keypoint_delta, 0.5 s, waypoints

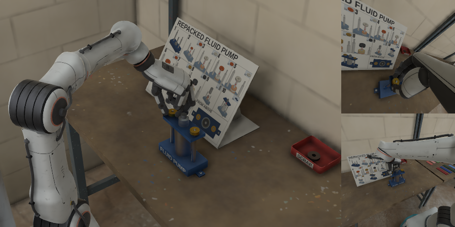R 7 942 1266, 0 100 1, 100 0 -1, 18, tips 19 44 176, 34 85 178, 8 84 178, -14 61 79, -31 59 72. Base. Camera 1104, 0 60 80, 100 0 0

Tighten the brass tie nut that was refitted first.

R500499501493500501507500500t500496500i500503500m500504501r499500500l501500501 B500500500
